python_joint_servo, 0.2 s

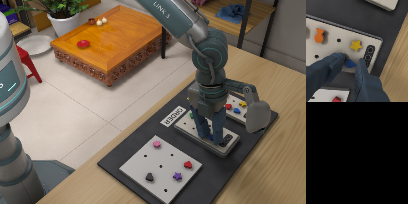R joints -13 68 63 -8 38 120, 769 150 42, 21 -4 -98, 96 -19 21, 25. Torso joints 321. Camera 885 -396 660, -35 64 -68, 88 48 0
arm.servo_j([-0.230, 1.188, 1.092, -0.142, 0.667, 2.095])
arm.gripper.move(0.025)
torso.move(0.321)

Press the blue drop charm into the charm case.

arm.servo_j([-0.229, 1.163, 1.106, -0.141, 0.675, 2.092])
